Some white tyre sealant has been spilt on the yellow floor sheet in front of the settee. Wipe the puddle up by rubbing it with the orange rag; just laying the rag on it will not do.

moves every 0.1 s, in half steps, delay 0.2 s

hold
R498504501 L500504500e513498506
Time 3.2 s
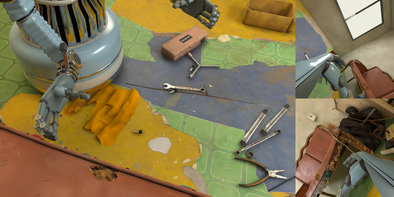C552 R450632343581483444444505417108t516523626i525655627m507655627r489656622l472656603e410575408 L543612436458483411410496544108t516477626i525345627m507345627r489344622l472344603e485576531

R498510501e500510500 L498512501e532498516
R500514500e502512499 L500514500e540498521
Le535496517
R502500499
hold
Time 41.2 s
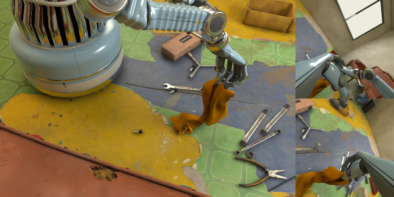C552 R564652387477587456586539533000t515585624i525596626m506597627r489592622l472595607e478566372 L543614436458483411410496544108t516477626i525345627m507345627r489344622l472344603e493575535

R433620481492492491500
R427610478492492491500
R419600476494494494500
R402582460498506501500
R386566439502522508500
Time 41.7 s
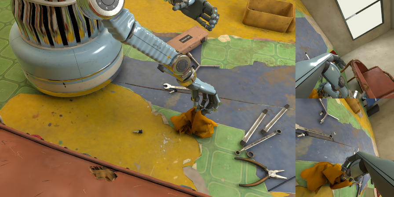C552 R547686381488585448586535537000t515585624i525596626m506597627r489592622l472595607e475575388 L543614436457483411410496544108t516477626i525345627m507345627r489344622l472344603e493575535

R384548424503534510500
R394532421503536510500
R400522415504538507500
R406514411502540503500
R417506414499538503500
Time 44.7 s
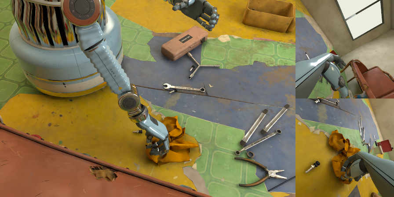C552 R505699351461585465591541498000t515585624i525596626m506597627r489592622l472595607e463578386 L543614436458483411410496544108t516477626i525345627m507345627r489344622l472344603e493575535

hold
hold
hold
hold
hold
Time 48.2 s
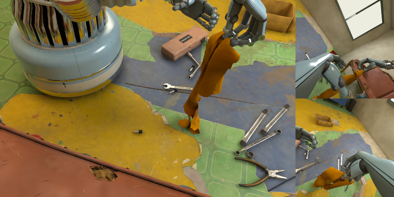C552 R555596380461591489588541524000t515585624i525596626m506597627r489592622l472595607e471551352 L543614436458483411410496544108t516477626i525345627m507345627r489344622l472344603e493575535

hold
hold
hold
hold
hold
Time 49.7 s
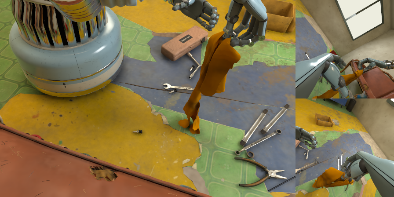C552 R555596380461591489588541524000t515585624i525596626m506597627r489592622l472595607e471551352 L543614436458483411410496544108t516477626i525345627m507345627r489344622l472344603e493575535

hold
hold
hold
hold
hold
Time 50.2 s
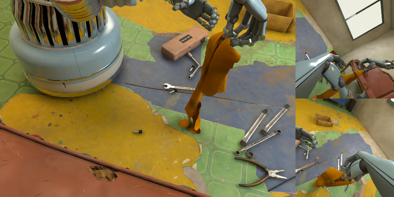C552 R555596380461591489588541524000t515585624i525596626m506597627r489592622l472595607e471551352 L543614436458483411410496544108t516477626i525345627m507345627r489344622l472344603e493575535

hold
hold
hold
hold
hold
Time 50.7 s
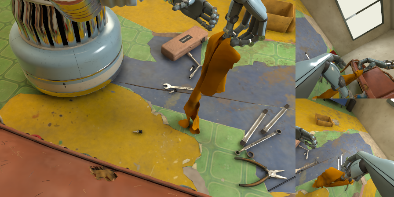C552 R555596380461591489588541524000t515585624i525596626m506597627r489592622l472595607e471551352 L543614436458483411410496544108t516477626i525345627m507345627r489344622l472344603e493575535

hold
hold
hold
hold
hold
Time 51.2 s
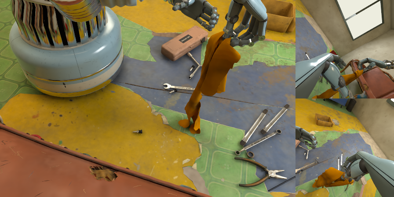C552 R555596380461591489588541524000t515585624i525596626m506597627r489592622l472595607e471551352 L543614436458483411410496544108t516477626i525345627m507345627r489344622l472344603e493575535

hold
hold
R495524503499498498500
R491554508495496496500
R486582513493494495500
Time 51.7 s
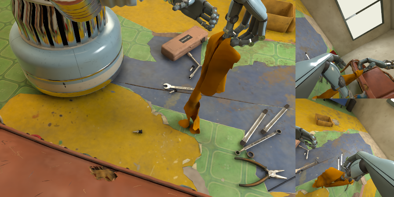C552 R555598380461592489588540524000t515585624i525596626m506597627r489592622l472595607e470552353 L543614436458483411410496544108t516477626i525345627m507345627r489344622l472344603e493575535

R483596515492492493500
R481606516492492493500
R481606516492492493500
R483606515489492493500
R483606515489492493500
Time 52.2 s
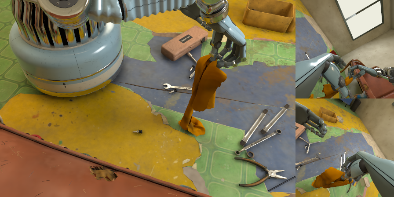C552 R551624383467592480588538527000t515585624i525596626m506597627r489592622l472595607e463561359 L543614436458483411410496544108t516477626i525345627m507345627r489344622l472344603e493575535

R481606516491490492500
R481606516491490492500
R481606516492492493500
R484604516492492493500
R483606515491492492500
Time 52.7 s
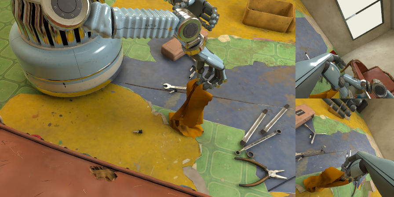C552 R547653387474591469588535531000t515585624i525596626m506597627r489592622l472595607e459570369 L543614436458483411410496544108t516477626i525345627m507345627r489344622l472344603e493575535

R483606515491492492500
R481606516489492493500
R483602515489492493500
R486588513492492493500
R490566511494494494500t503513494i498490497
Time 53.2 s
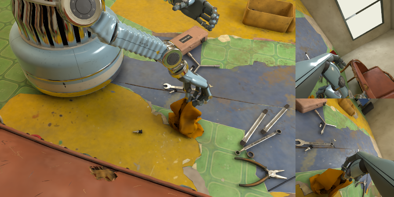C552 R543679390482590460588533534000t515585624i525596626m506597627r489592622l472595607e462577382 L543614436458483411410496544108t516477626i525345627m507345627r489344622l472344603e493575535

R494534506t501499500i500502501m501505501r500512503l500508503
R497506502t501474505i501526504m501523503r500532502l497529507
R500490500t501458504i501536502m501540501r500541501l498539503
R500488500t501459502i499532501m500534500l501535498
R499484498t500477499i499523497r500518499l502519494
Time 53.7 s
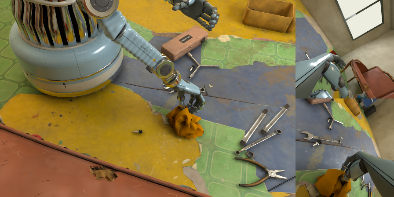C552 R541690392486589456588532536039t516563629i526619630m507620630r489621625l469622613e469579394 L543615436458483411410496544108t516477626i525345627m507345627r489344622l472344603e493575535

R499480498t500488498m500509498r500511498l503511495
R496462500t500495497i500507498l501506497
R488442500503502501500r500504498
R476420498508506502500t500499499
R466404494514510501500
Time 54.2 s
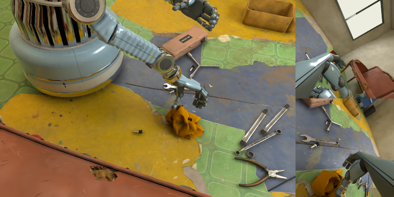C552 R540683392486589456588532536089t516536627i525642627m507641627r489642623l472645607e463579389 L543615436458483411410496544108t516477626i525345627m507345627r489344622l472344603e493575535

R459400489520514502500e424470426
R453404486525518504500
R450412485529520506500
R451420484529520506500
R461438485525518504500
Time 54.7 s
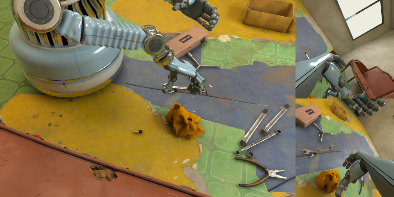C552 R530658390480594474591528530089t516536627i525642627m507642627r489643622l472646606e442573371 L543614436457483411410496544108t516477626i525345627m507345627r489344622l472344603e493575535

R471456489520514502500
R483478494513508502500
hold
R499500498
hold
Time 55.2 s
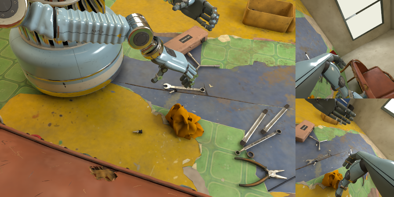C552 R522646388475597494594525524089t516536627i525642627m507642627r489643622l472646606e431565362 L543614436458483411410496544108t516477626i525345627m507345627r489344622l472344603e493575535

hold
hold
hold
hold
hold
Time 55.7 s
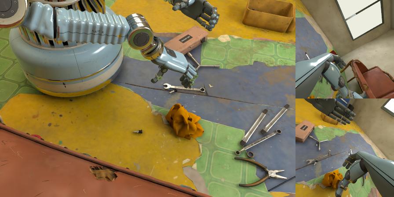C552 R522646388475597494594526524089t516536627i525642627m507642627r489643622l472646606e431565362 L543614436458483411410496544108t516477626i525345627m507345627r489344622l472344603e493575535

hold
hold
hold
hold
hold
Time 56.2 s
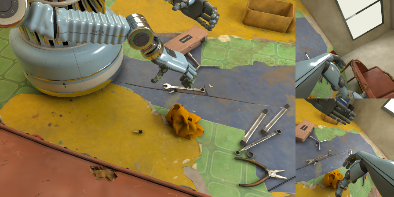C552 R522646388475597494594526524089t516536627i525642627m507642627r489643622l472646606e431565362 L543614436458483411410496544108t516477626i525345627m507345627r489344622l472344603e493575535

hold
hold
hold
hold
hold
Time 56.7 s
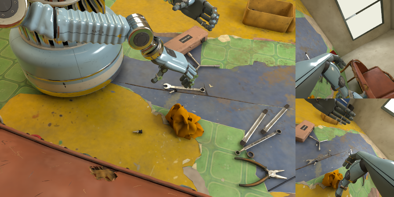C552 R522646388475597494594526524089t516536627i525642627m507642627r489643622l472646606e431565362 L543614436458483411410496544108t516477626i525345627m507345627r489344622l472344603e493575535

done
